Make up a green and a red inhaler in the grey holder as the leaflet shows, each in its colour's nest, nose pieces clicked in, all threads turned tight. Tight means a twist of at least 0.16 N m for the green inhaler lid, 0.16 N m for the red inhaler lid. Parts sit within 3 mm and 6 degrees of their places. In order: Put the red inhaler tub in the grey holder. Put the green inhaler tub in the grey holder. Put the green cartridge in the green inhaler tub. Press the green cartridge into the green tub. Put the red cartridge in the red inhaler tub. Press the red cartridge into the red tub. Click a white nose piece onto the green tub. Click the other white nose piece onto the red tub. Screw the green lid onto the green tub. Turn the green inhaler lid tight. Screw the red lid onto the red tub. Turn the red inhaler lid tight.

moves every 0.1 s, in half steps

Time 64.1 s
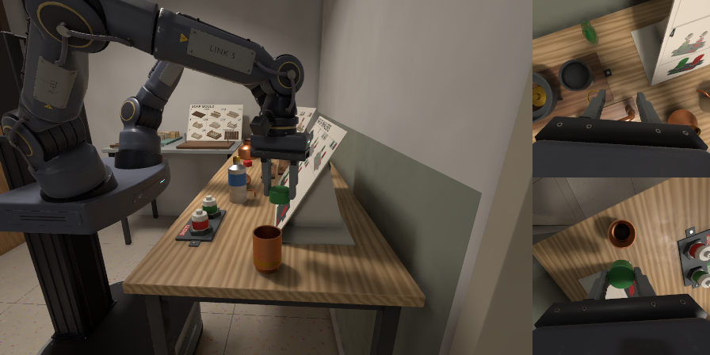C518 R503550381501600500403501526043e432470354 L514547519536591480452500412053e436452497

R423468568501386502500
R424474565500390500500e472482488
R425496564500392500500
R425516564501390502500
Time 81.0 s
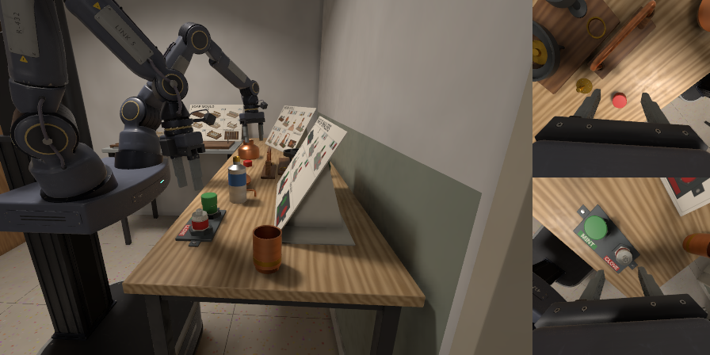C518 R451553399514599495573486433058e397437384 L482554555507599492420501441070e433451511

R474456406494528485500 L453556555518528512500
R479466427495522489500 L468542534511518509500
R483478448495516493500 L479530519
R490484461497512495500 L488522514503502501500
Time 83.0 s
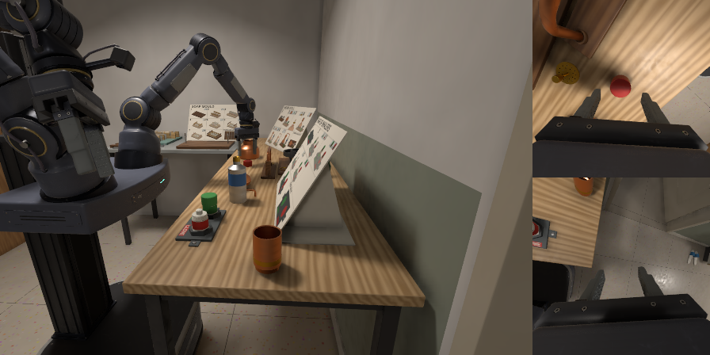C518 R436528344532591472520465409058e346443369 L474570564500600500413500451070e441459516

hold
hold
L498512501
L498526501499500498500
L499538503
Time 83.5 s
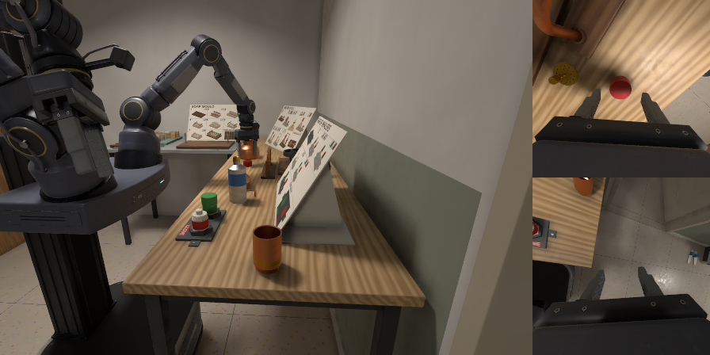C518 R436528344532591472520464409058e346444369 L474573565500600500413500452070e442461517

L499542503
L500536500
L499524498500500500460
L499514498500500500460
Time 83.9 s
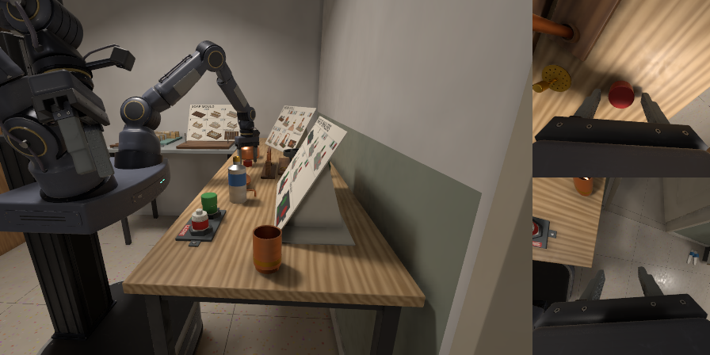C518 R436528344532591472520464409058e346444369 L475581565500600500413500451070e445465519

L498506501502500499460
L498502501502500499460
L499500498500500500460
L499498498500500500490
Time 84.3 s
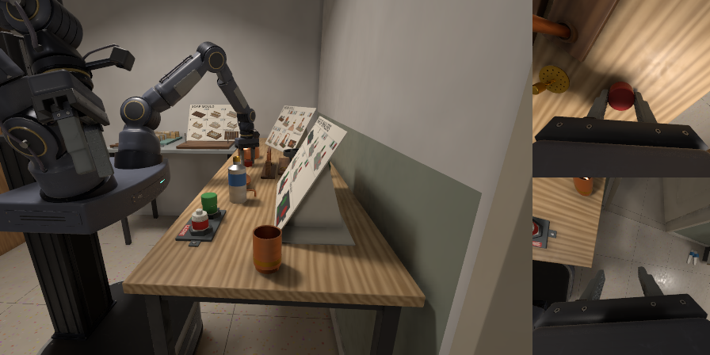C518 R436528344532591472520464409058e346444369 L475582565500600500413500451043e446466520

L498498501500500500490
L498498501500500500490
hold
hold
L497500499
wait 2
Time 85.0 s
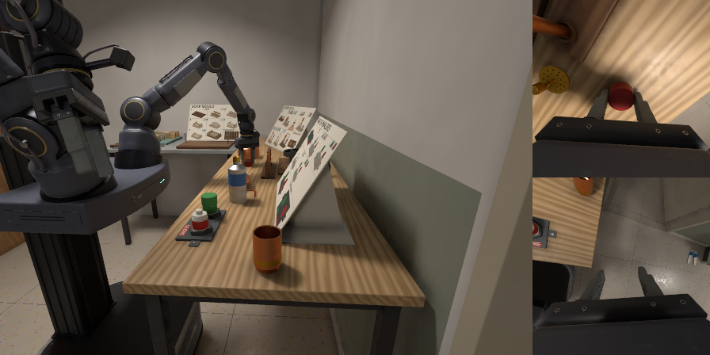C518 R436528344532591472520464409058e346444369 L475582565500600500413500452043e446466520

hold
L497488495
L494478485e493484483
L486470459e483470468
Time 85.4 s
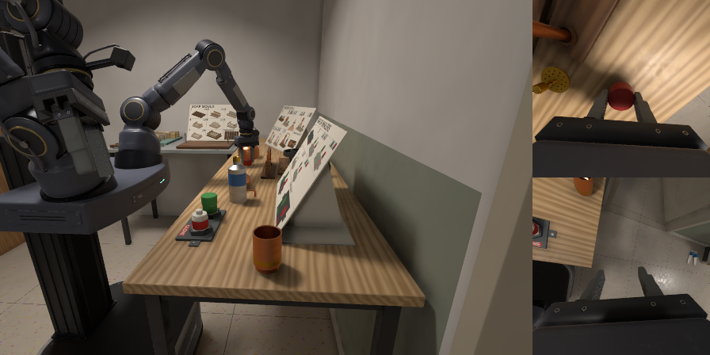C518 R436527344532591472520464409058e346443369 L474579563500600500413500451043e445464518

L476468431500498500500e474458455
L468470412500494500500e467452445
L465476405500492500500e466456441
L465480397498492501500e463458436
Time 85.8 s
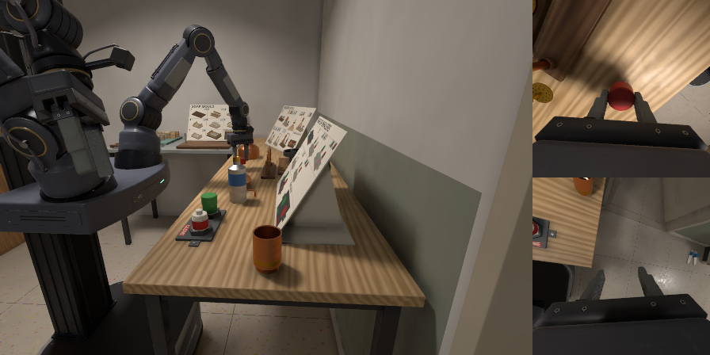C518 R436528344532591472520464409058e346444369 L467573544501600500415501448043e438454507

L466482399498494501500e462464439
L464482399498494501500e458466436
L464482399500494500500e455468436
L464482399500494500500e454472434
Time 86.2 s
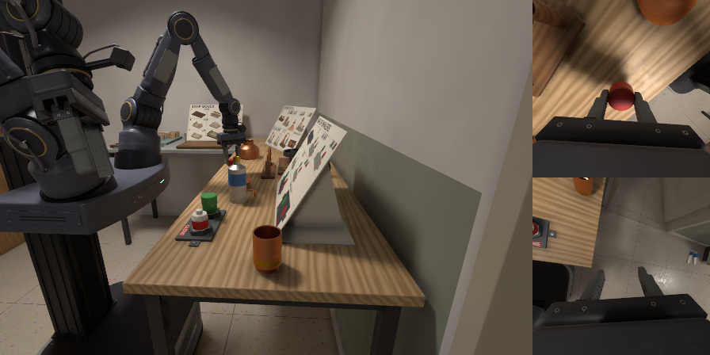C518 R436527344532591472520464409058e346444369 L460570521501600500417501444043e429447493

L465482397500494500500e450476432
L465484397498494501500
L465484397498494501500
L469482395500494500500
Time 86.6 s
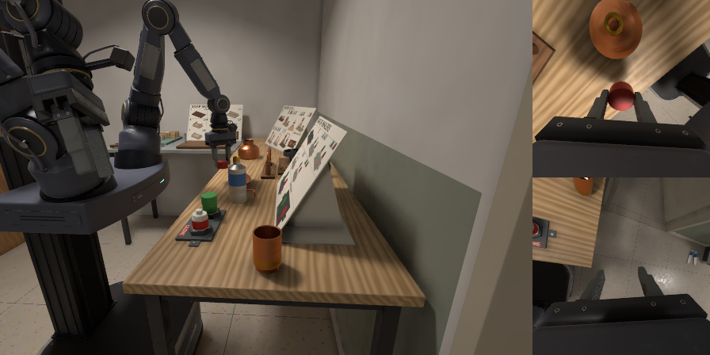C518 R436528344532591472520464409058e346443369 L453566499500600500420500440043e417443479

L474482396500494500500
L480482394498492501500
L486482393498494501500
L493482392498494501500
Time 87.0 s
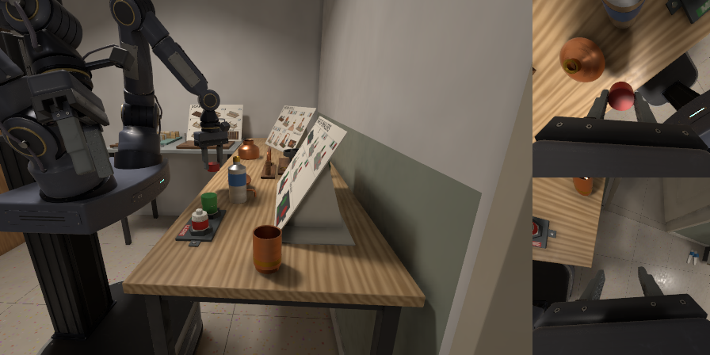C518 R436528344532591472520464409058e346443369 L449562476500600500423500436043e404443463

L498482392497494499500
L503482396497494499500
L506482393500494500500
L510482395500494500500
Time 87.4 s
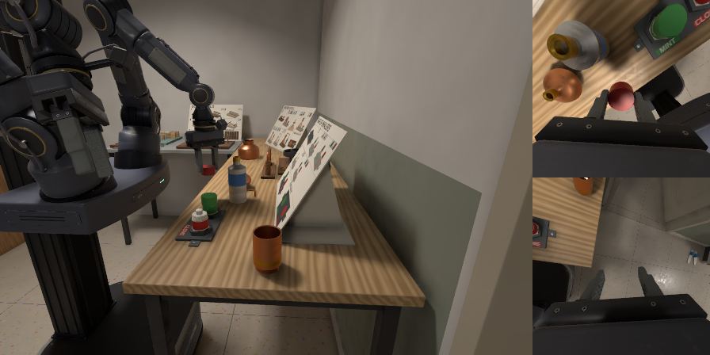C518 R436528344532591472520465409058e346443369 L450559453500600501426501433043e393447451

L510484395497494499500
L509484394497494499500
L510482395500494500500
L510482395500494500500
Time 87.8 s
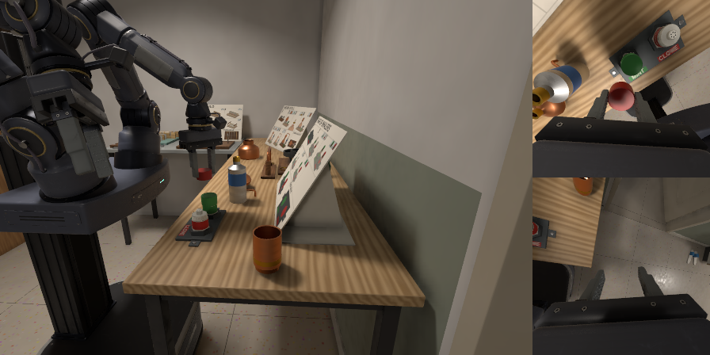C518 R436528343532591472520465409058e346443369 L452556433500600501429501430043e388453442

L509482394498494501500
L509486394497492499500
L509492394497492499500e501544460
L508514407498494501500
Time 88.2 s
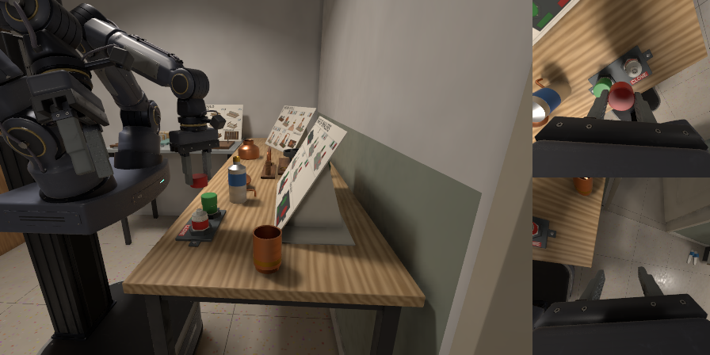C518 R436528343532591472520465409058e346444369 L455553407500600500433500426043e387462434

L506534425500496500500
L505546458
L501546487
L499538503497500499500
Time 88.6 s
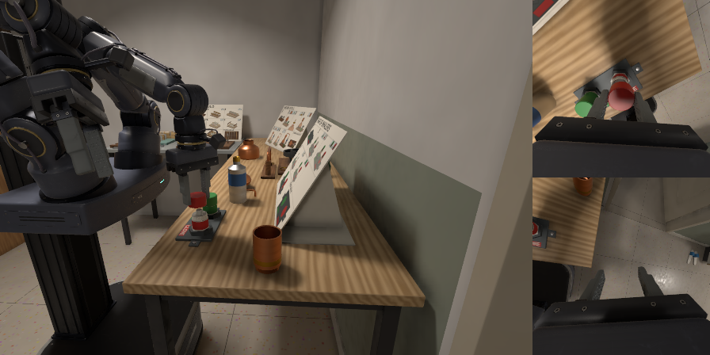C518 R436528343532591472520465409058e346444369 L455562399500600501434500425043e390470428

L501528504
L499514503
hold
hold
hold
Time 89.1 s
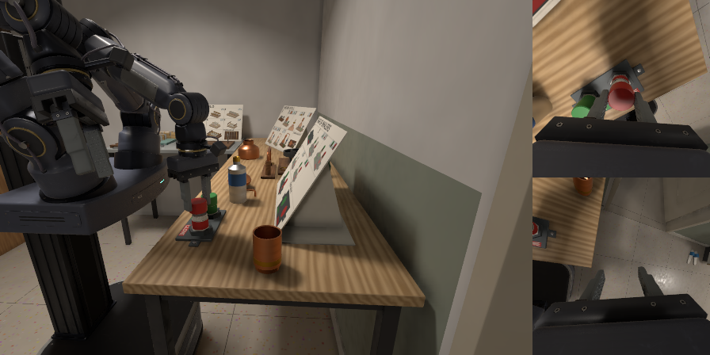C518 R436528344532591472520465409058e346444369 L455566400500600500434500425043e391471427

hold
hold
L499498503
hold
L501498504
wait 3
L498500501
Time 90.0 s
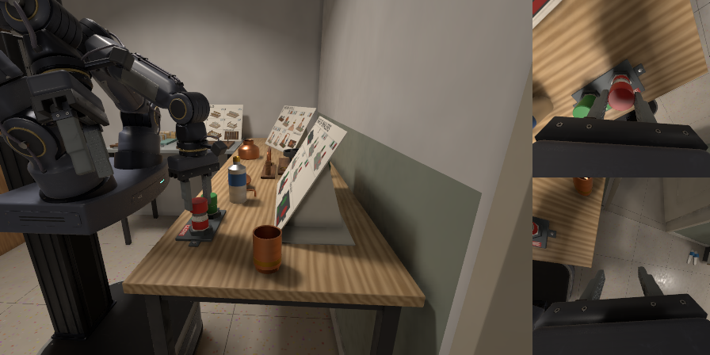C518 R436528344532591472520465409058e346444369 L456566400500600500434500425043e391471427

L500504500
L500508500
L500510500
L498510501
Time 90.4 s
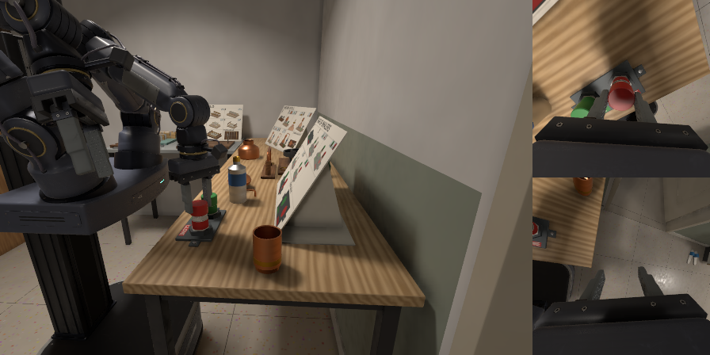C518 R436528344532591472520465409058e346444369 L456568400500600500434500425043e392472427

L498510501
L499510503
L499510503
L498512501
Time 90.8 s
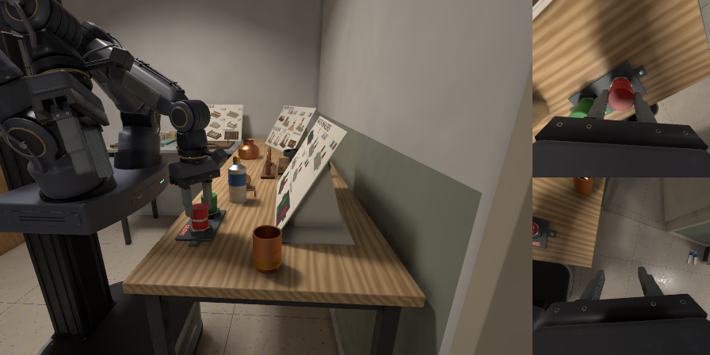C518 R436528344532591472520465409058e346444369 L456570400500600500434500425043e392473426

hold
L498498501
hold
hold
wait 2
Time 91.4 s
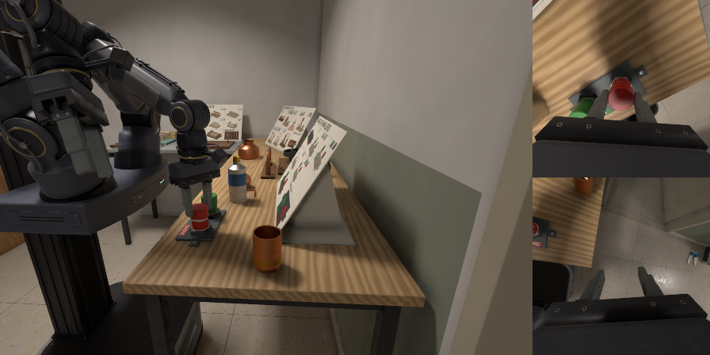C518 R436528344532591472520465409058e346444369 L456570400500600500434500425043e392473426

hold
L500500500500522500500
L500502500500548500500
L498502501498578501500
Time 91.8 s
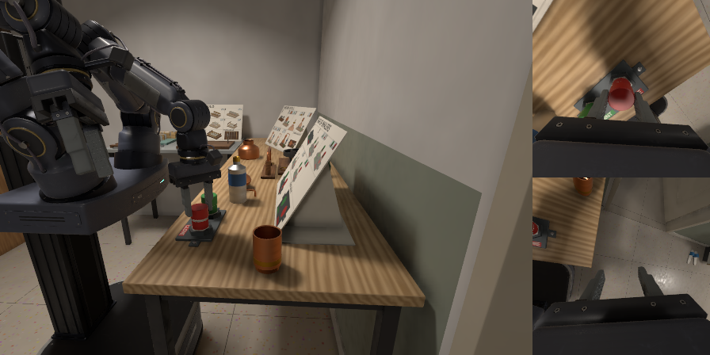C518 R436528344532591472520465409058e346444369 L456570400500600501423501436043e393472427

L498502501498600501500
L500502500498612501500
L500502500498614501500
L500502500498614501500e529482521
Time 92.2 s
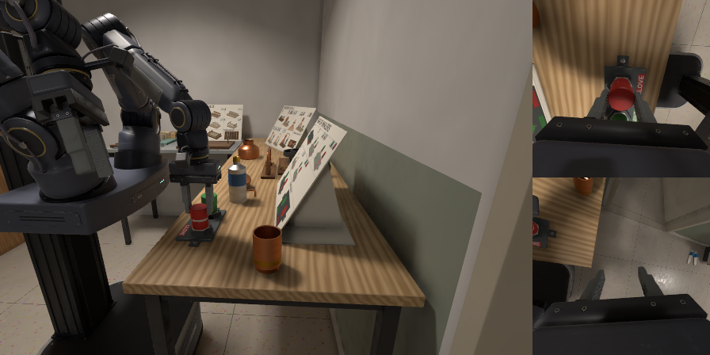C518 R436528344532591472520465409058e346444369 L456570400500600500402500519043e400467432

L498502501500614500500
L498502501500616500500
L498502501498616501500
L498502501498616501500
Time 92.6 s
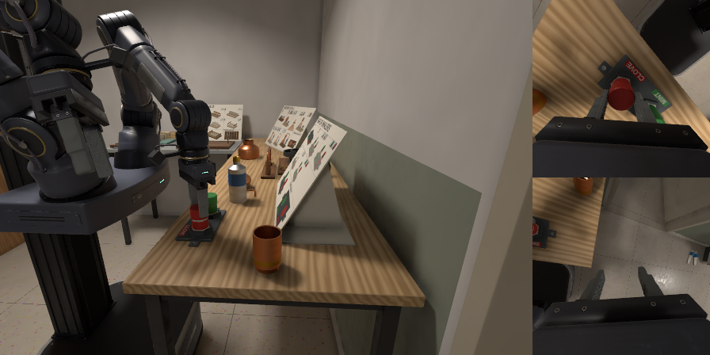C518 R436528344532591472520465409058e346443369 L456570400500600500441500581043e406463437

L497502499500614500500
L497502499500614500500
L497502499500614500500
L498502501500612500500
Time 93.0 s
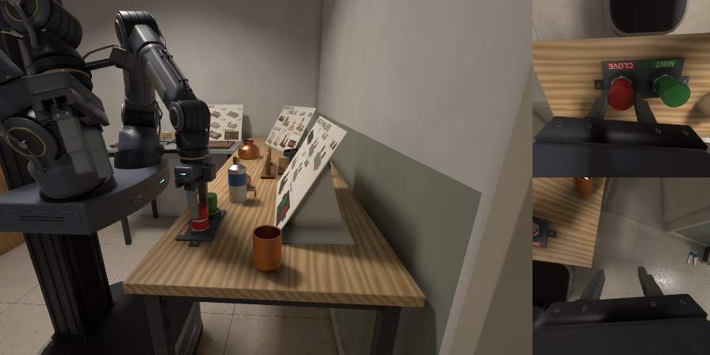C518 R436528344532591472520465409058e346443369 L456570399501600500530500596043e414461443

L498502501500616500500
L498502501498616501500
L498502501500612500500e535504522
L498502501500616500500
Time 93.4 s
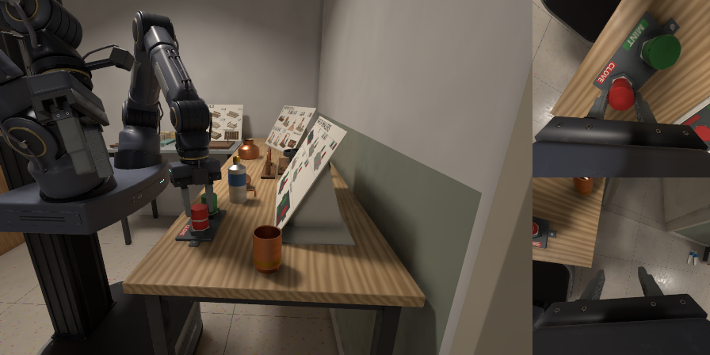C518 R436528344532591472520465409058e346444369 L456570399500600500591500542043e422461449

L498502501500616500500
L498502501500616500500
L498502501500614500500
L498502501500616500500
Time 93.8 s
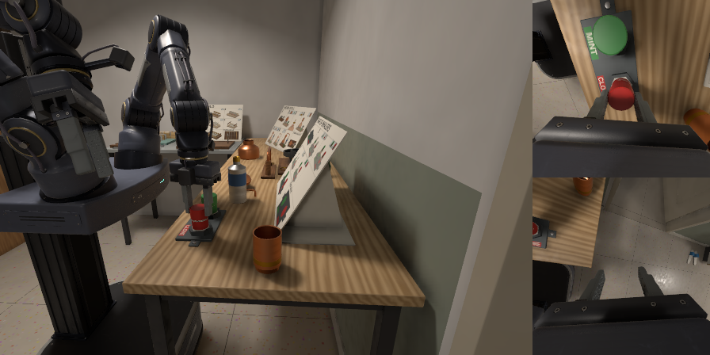C518 R436528344532591472520465409058e346444369 L456570399500600501591500459043e430462454

L498502501498614501500
L498502501498614501500e529514521
L498502501498616501500
L498502501499612498500
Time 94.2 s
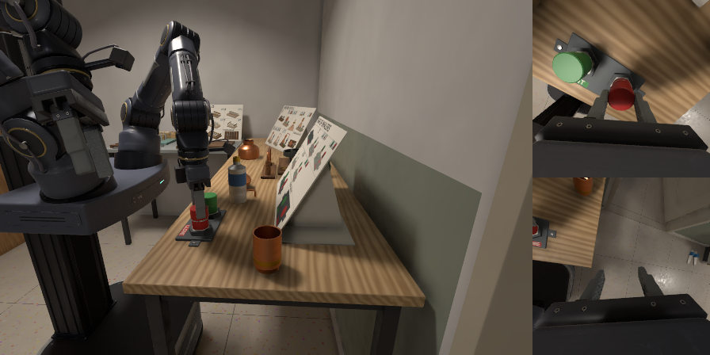C518 R436528343532591472520465409058e346444369 L456570399500600501530501405043e436465459

L498502501497614499500
L498502501498614501500
L498502501498616501500
L498502501498614501500
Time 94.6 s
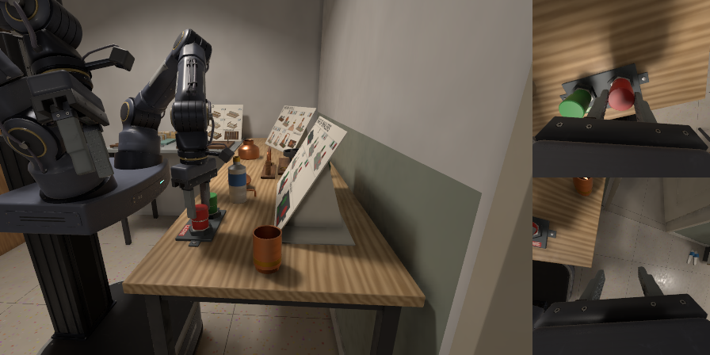C518 R436528344532591472520465409058e346444369 L456570400500600501458501409043e443469464

L500502500498604501511
L500502500498566501500
L498502501497526499500
hold
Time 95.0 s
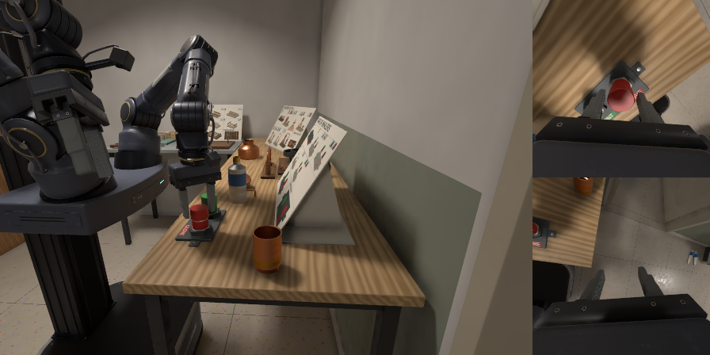C518 R436528343532591472520465409058e346444369 L456570400500600500420500440054e447472466

L498500501500500500500
hold
L498498501500496500500
L498498501500478500500
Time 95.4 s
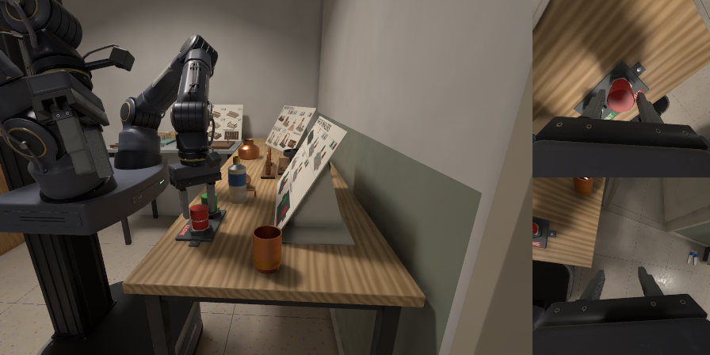C518 R436528344532591472520465409058e346444369 L456571399500600500422500438054e447472466

L498498501500454500500
L497498502499424498500
L497498502499400498500
L498500501500390500500
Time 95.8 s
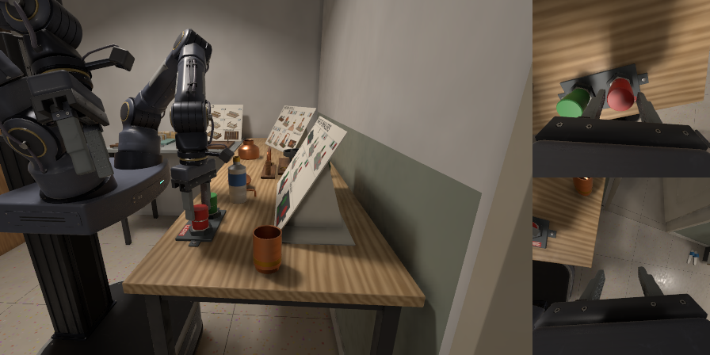C518 R436528344532591472520465409058e346444369 L456571399500600500471500404054e443469464

L500500500500386500500
L498498501500386500500
L498498501500388500500
L498498501500386500500e465482474
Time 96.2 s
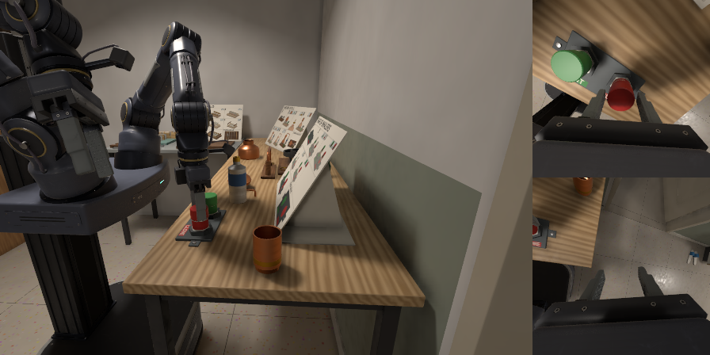C518 R436528344532591472520465409058e346444369 L456571399500600500543500410054e437465459

L500498500500388500500
L500498500500386500500
L499498503500388500500
L499498503500388500500
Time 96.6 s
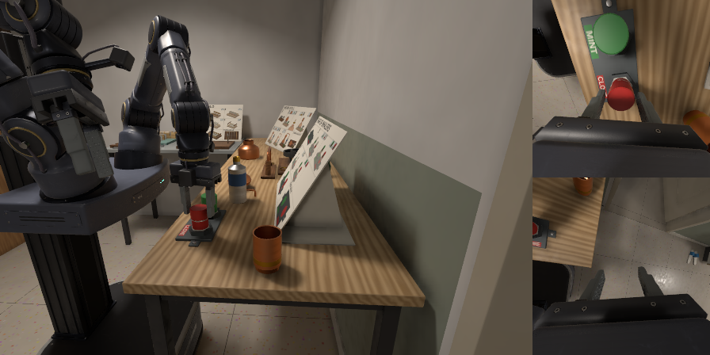C518 R436528344532591472520465409058e346444369 L456571399500600500598500482054e430462454

L499498503500386500500
L498498501500386500500
L498498501500384500500
L499500503500386500500e458498468
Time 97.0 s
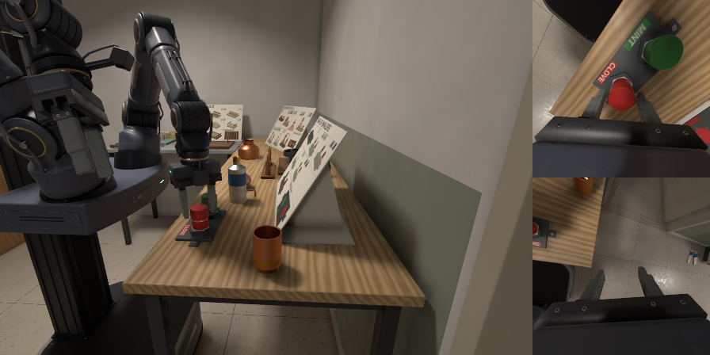C518 R436528344532591472520465409058e346444369 L456571399500600500585500553054e423461449

L499500503500386500500
L499498503500386500500
L499498503500386500500
L498498501500388500500
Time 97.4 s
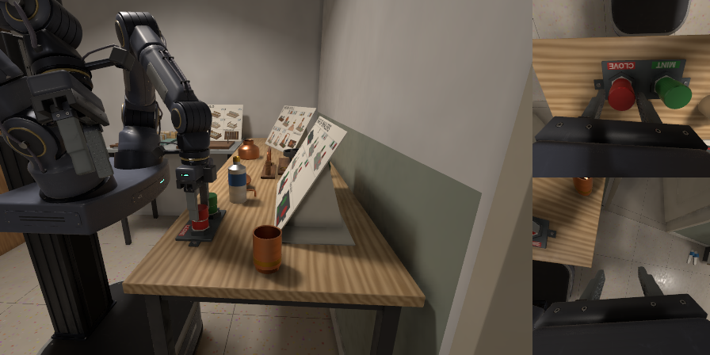C518 R436528344532591472520465409058e346444369 L456571399500600500517500598054e414461443

L497500502500386500500
L498500504500388500500
L498498504500386500500
L498498501500386500500
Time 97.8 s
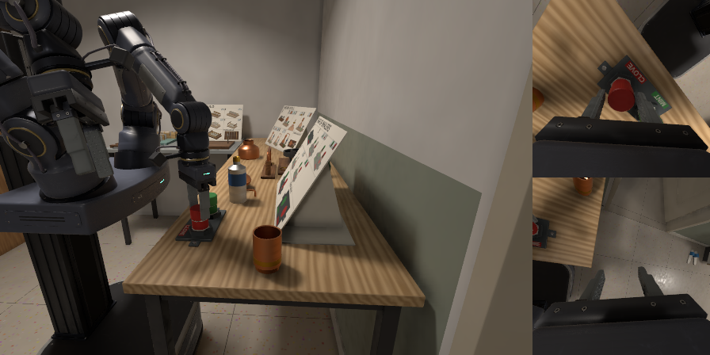C518 R436528344532591472520465409058e346444369 L456571400500600500430500571054e407464437

L498498501500386500500
L497500502500386500500e461524469
L497500502500388500500
L498500501500388500500
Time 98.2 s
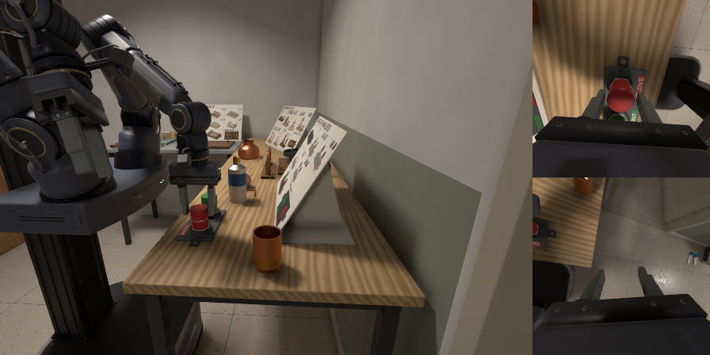C518 R436528343532591472520465409058e346444369 L456571400500600500400500506054e399468431

L499498503500386500500
L499498503500386500500
L498500501500396500460
L498500501500432500460
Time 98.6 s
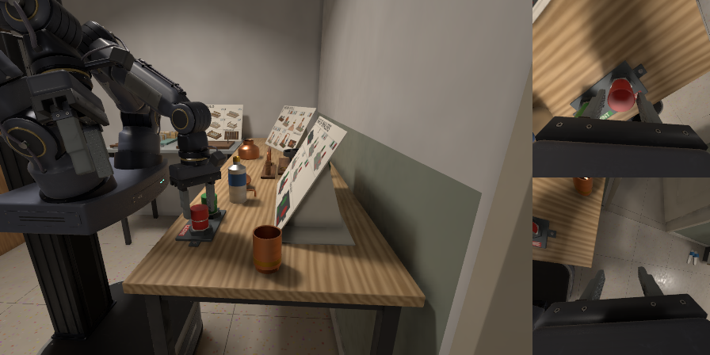C518 R436528344532591472520465409058e346444369 L456571400500600500432500427054e394473427

L498498501500476500460
hold
L498498501502500499460
L498500501500500500490
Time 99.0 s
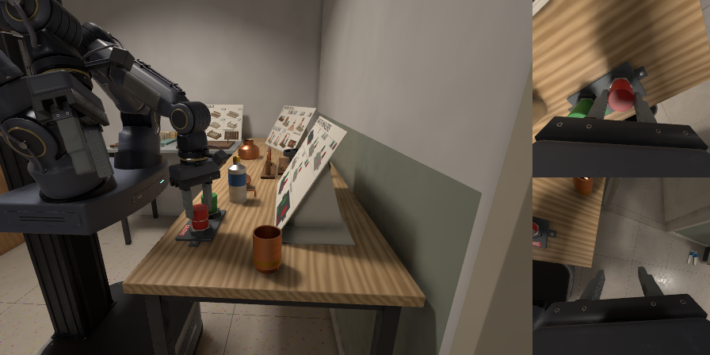C518 R436528344532591472520465409058e346444369 L456571399500600500436500423043e393473426

L498500501500500500490
L498500501500500500490
hold
hold
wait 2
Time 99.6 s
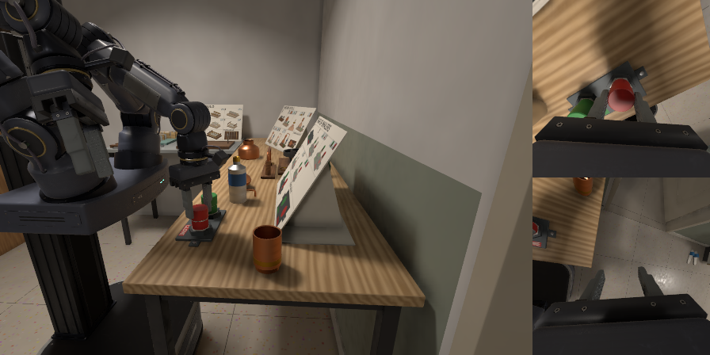C518 R436528344532591472520465409058e346444369 L456571399500600500436500423043e393474426

L499500503500522500500
L499500503500550500500e506492505
L499500503500580500500
L499500503500600500500
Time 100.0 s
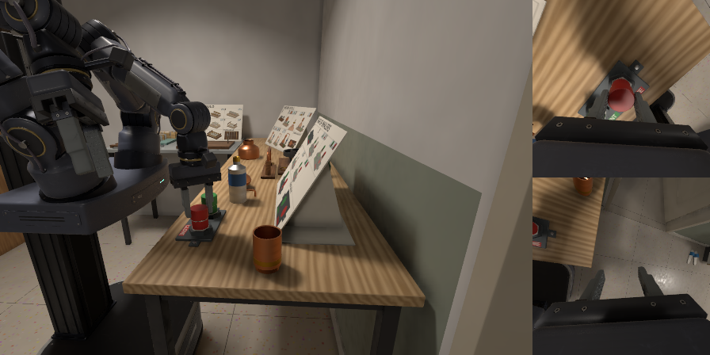C518 R436528343532591472520465409058e346443369 L456571400500600500409500458043e395472427

L499500503500612500500
L501500502500612500500
L501500502500614500500
L501500502498616501500e532482524
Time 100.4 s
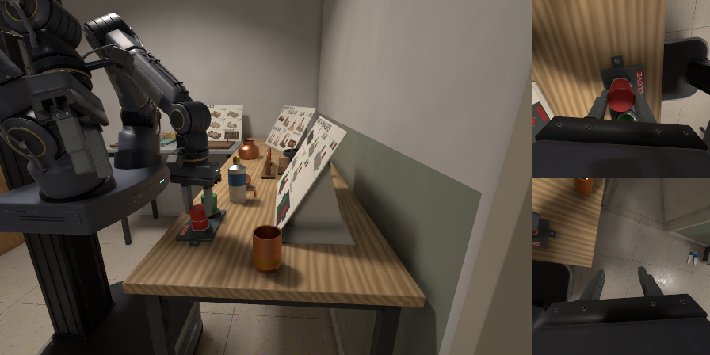C518 R436528344532591472520465409058e346444369 L456571400500600501408500539043e402466433

L501500502497616499500
L500500500499616498500
L500500500499616498500
L502500499500614500500
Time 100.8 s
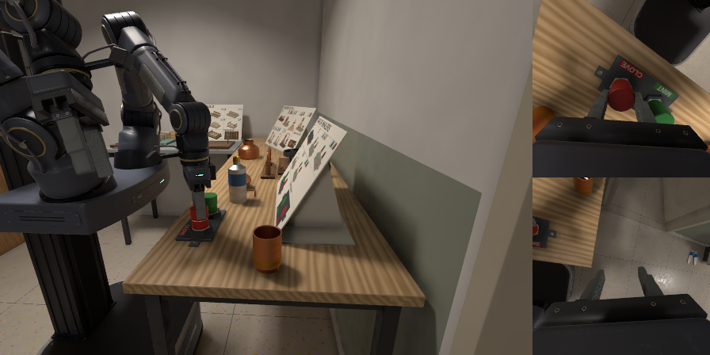C518 R436528344532591472520465409058e346444369 L456571400500600501468499595043e409463438

L502500499498614501500
L500500500497616499500
L499500498497614499500
L499500498497616499500
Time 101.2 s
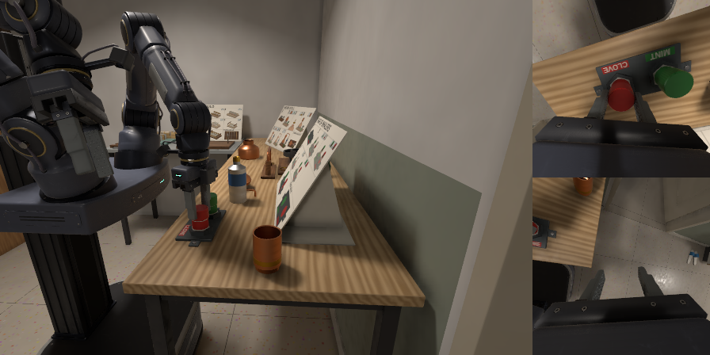C518 R436528344532591472520465409058e346444369 L456571400500600501542499591043e417461444

L499500498498614501500
L499500498498614501500e532502524
L497500499498614501500
L497500499497616499500
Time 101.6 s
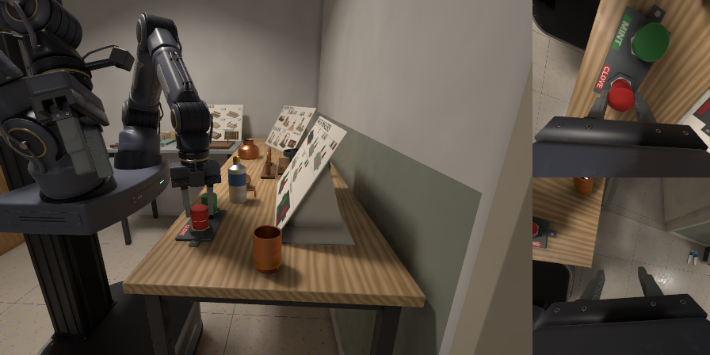C518 R436528344532591472520465409058e346444369 L456571399500600501598500518043e424462450

L497500499498614501500
L497500499498614501500
L497500499498614501500
L496500501498612501500
